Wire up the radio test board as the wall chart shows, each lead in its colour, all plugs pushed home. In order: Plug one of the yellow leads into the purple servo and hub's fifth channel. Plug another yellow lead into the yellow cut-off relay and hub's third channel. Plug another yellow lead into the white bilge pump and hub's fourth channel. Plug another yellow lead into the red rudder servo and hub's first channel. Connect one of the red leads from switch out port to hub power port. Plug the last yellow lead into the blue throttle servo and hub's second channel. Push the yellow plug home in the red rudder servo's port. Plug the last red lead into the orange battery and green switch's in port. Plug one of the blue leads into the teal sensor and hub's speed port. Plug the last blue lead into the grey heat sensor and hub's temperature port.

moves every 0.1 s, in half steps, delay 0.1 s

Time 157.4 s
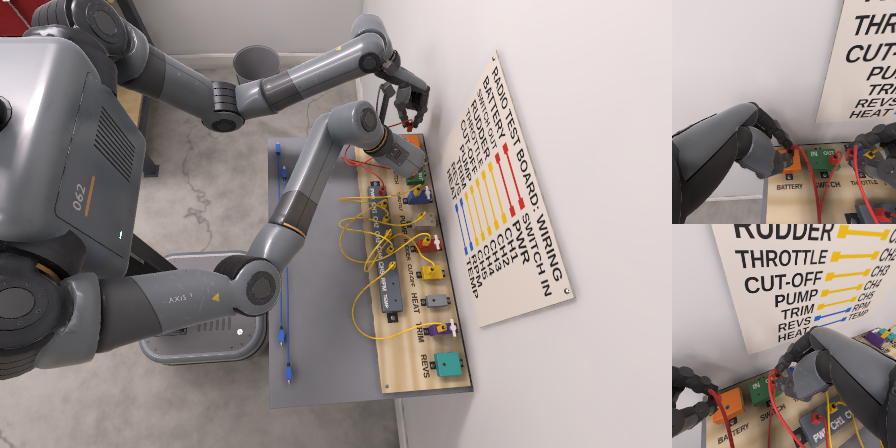C567 R553686369530583547577509436000t515538623i524558625m506545564r486543556e471649286 L555684394510583445407488466000t515463623i524443625m506455564r486457556e445669389

R512556529520506495500e507484511 L510544507482498497500e491502511
R505540510512502497500e506492502 L502530504490498497500
R502522500e504496498 L500514500t508479492i498524489
R500512498t509522491i498477489e504496496 L498506498t508486495i499516493m500500499
Rt509514495i499485494m500500499e506494496 Lt508489497i499513495
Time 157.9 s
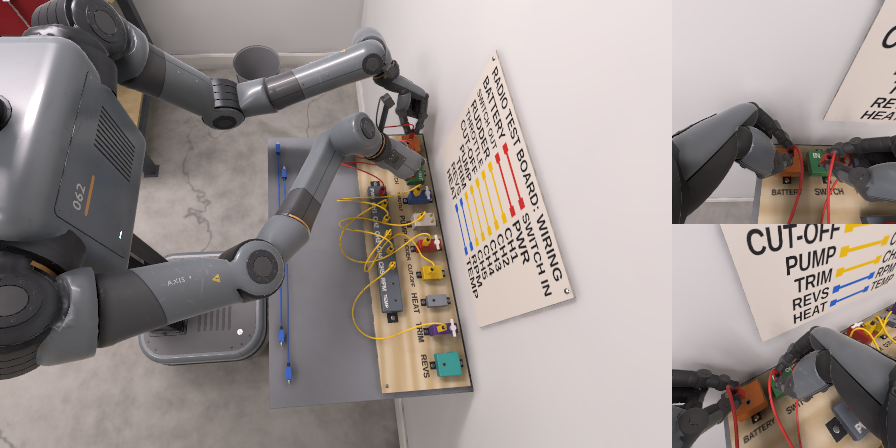C567 R555695373533577554575513435000t515538623i524558625m506545564r486543556e472646288 L556691395512577438407487466000t516463623i524443625m506455563r486457556e444669390

R500502498t503511497i499488496 L500502500
R500500498500500502500 Lt505488496
hold
Ri499487495
hold
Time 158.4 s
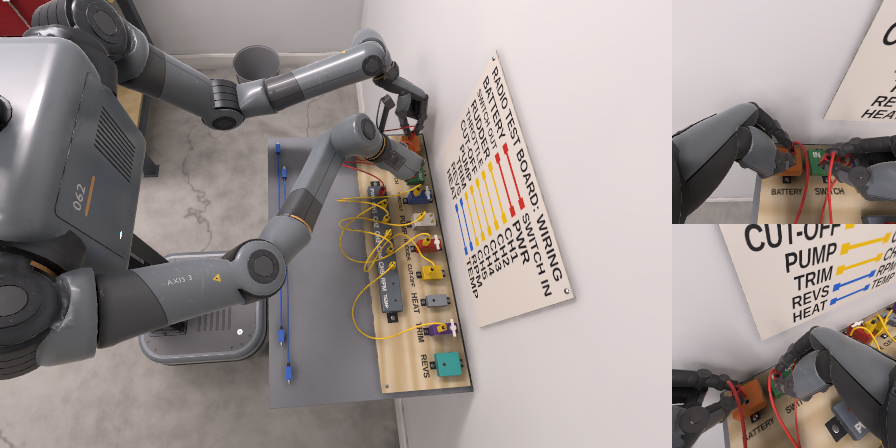C567 R555695373533578554575513435000t515537624i524558625m506545563r486543556e473645288 L556691395512577438407487466000t519465624i524442625m506455563r486457556e444669390

hold
L498498500
hold
Lt502487496i499513495
hold
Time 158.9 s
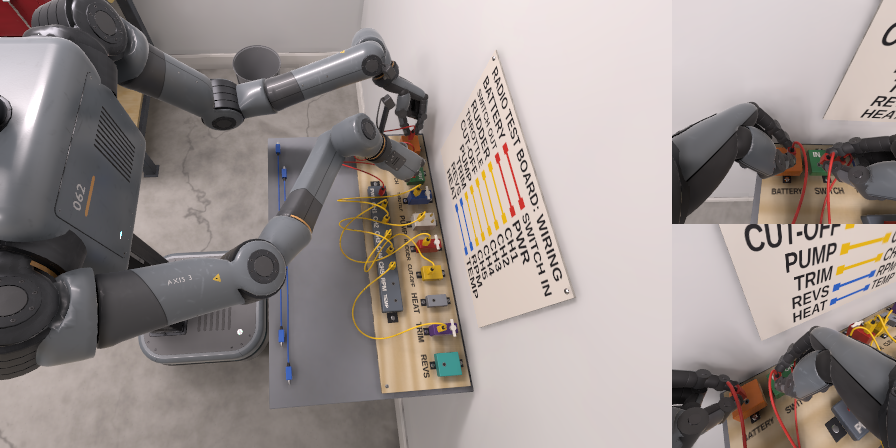C567 R555695373533578554575513435000t515537624i524558625m506545563r486543556e473645288 L556691395512577438407487466000t518465624i524442625m506455563r486457556e444670390

hold
hold
hold
R502504500502500506500 L498506502502500500500
R506506500501500512500e505484508 L498512502504500498500
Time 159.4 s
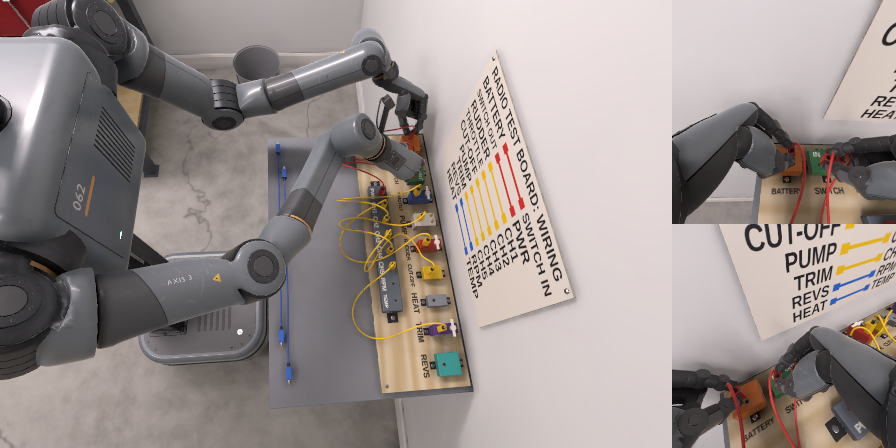C567 R555696373531578554575515435000t515537624i524558625m506545563r486543556e473645288 L556691395512578438407487466000t517464623i524442625m506455563r486457556e443670390

R506506502501500512500 L500510502
R504504500501500508500e508484505 L500506500502500500500
R500504500e510488499 L500504498
R500502500500500502500e508490499 L500502498
Rt504514495i499486494m500500501
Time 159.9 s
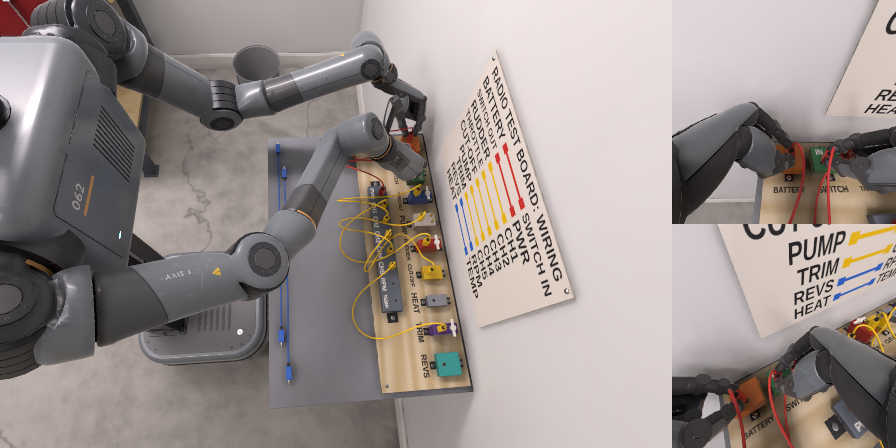C567 R556696373527579555574520435000t515537624i524558625m506545562r486543556e474642289 L556693395512579440407488466000t517464623i524442625m506455563r486457556e443670390

R502502500t504517494i499483493
Rt504514496i499486495
Rt504517494i499484493
Rt505519493i499481492
Rt505523491i498478490
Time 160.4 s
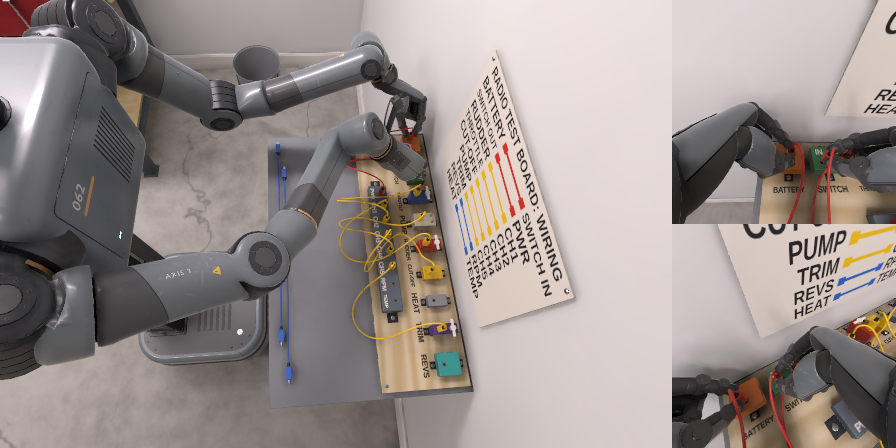C567 R556697373527580554573520435000t513538623i524557625m506545563r486543556e475641289 L556693395512579440407488466000t517464623i524442625m506455563r486457556e443670390

R502504500502500502500t507525490i498476488 L500504500
R504508500502500504500t506518494i498482493e504492502 L500506500
R504512500502498506500t507511497i499488496e504488504 L502510500502500500500
R506512502502498506500e502488506 L504512498502500502500
R506516502502500506500t507515495i499485493e499490508 L504512498
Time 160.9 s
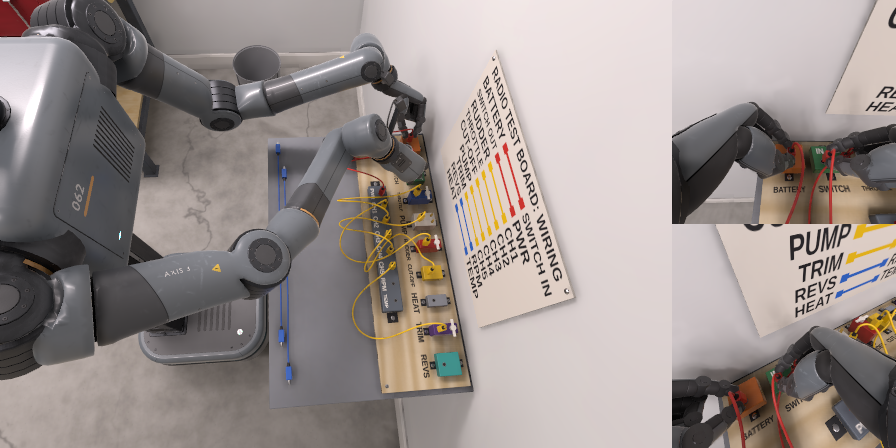C567 R557698373524580556573523436000t512538623i524557625m506545563r486543556e475639290 L556694395512579440407488466000t517464623i524443625m506455563r486457556e443670390

R506520500502500504500t506518494i498482492e499496508 L504514500500500504500
R506526500502500504500t506521492i498480491e499496508 L506518500t503484494i499515494m500500501
R508530501t507524491i498479490e497498510 L508522501500500504500t503482493i499517493
R508524501500500504500t508526490i498477489e497498510 L506522500500500504500t503480492i498520491
R506526500t509527489i498476488e497498508 L504522500500500504500t503478491i498522490
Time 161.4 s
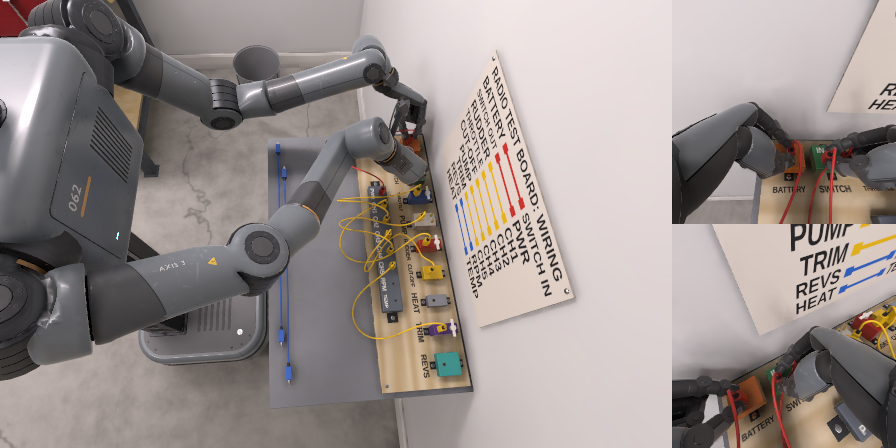C567 R557699373522579557573525436000t510537623i524554624m506545563r486543556e476637291 L556695395511579440407487465000t517463623i524442625m506455564r486457556e444669390

R504526502500500504500i498477488e498498506 L502524500t504476490i498525488
R502528502e498500504 L500526500t504475489i498526487
R504528500e498500504 L502526502t505476490
R506530500e498500506 L506526502
R508530501e497498510 L510524501
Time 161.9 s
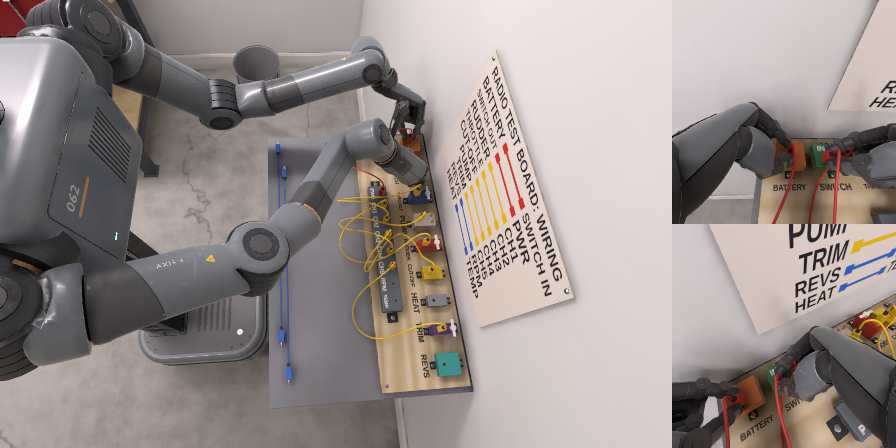C567 R557700373522579557573526437000t508537623i524553624m506545563r486543556e477635291 L556697395511579440407487465000t515463622i524443625m506455564r486457556e444669390

R510528501e495498512 L512520499
R510530503e493500514 L510520499
R508530505e495500514 L508522499
R506528504e497500508 L506522500
R504528502e500500506
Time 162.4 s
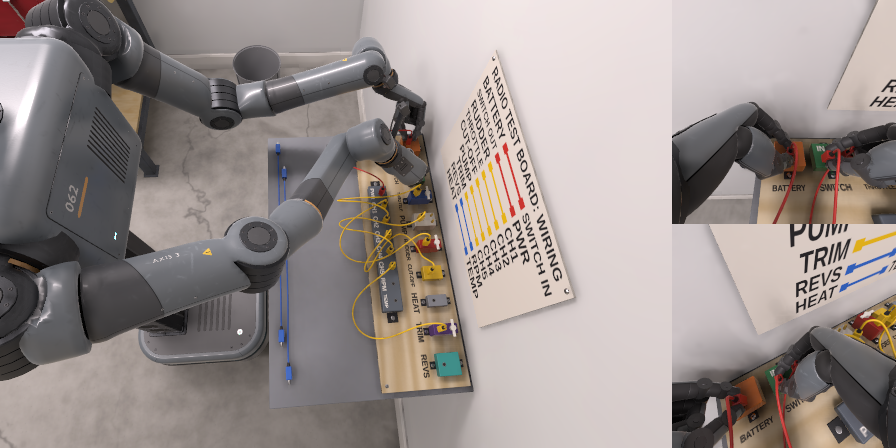C567 R558700373522579557573526436000t507537623i524552623m506544563r486543556e478633292 L556697395511579440407487465000t515463623i524443625m506455564r486457556e444669390

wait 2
Lt508475490
hold
L506520502
R508528505 L502510502500500500500
R510526507 L498502502500500496500t505481493i498519492
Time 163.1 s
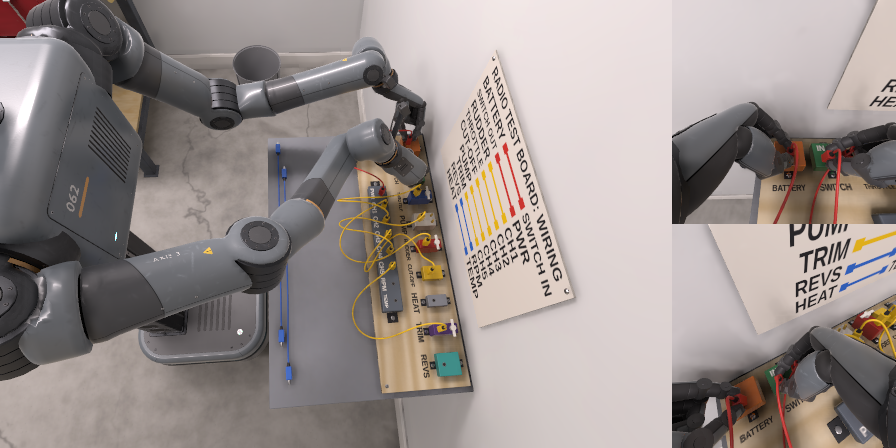C567 R558700373522579558573526437000t507537623i524551623m506544563r486543556e478632292 L556696395511580440407487466000t515463623i524443625m506455564r486457556e444669390

R509524509e490500523 L500502502t502494498i499507497
R507520509e493494522 Lt500502500i500501499
R505520508e491498519 Lt501503500i500500499
R501522508e493500514 L504504504t501503500i500500499
R502524504e496504506 Lt500503500i500500499
